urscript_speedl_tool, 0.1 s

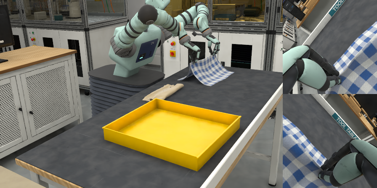R 273 428 1667, 2 100 -1, 77 -2 -63, 0, tips 13 25 104, 18 36 103, 3 36 104. L 413 427 1838, 1 100 -1, -77 1 63, 0, tips 13 -27 104, 18 -38 104, 4 -37 105. Base. Camera 1289, -2 34 94, 100 5 0

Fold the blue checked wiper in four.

speedl(in_tool([-0.002, -0.095, -0.182, 0.00, 0.00, 0.00]), a=5) # right
rq_move(255) # right
set_thumb([0.000, 0.000, 0.000]) # right
set_index([0.000, 0.000, 0.000]) # right
set_middle([0.000, 0.000, 0.000]) # right
speedl(in_tool([0.002, 0.090, -0.182, 0.00, 0.00, 0.00]), a=5) # left
rq_move(255) # left
set_thumb([0.000, 0.000, 0.000]) # left
set_index([0.000, 0.000, 0.000]) # left
set_middle([0.000, 0.000, 0.000]) # left
set_base([0.000, 0.000, 0.00])
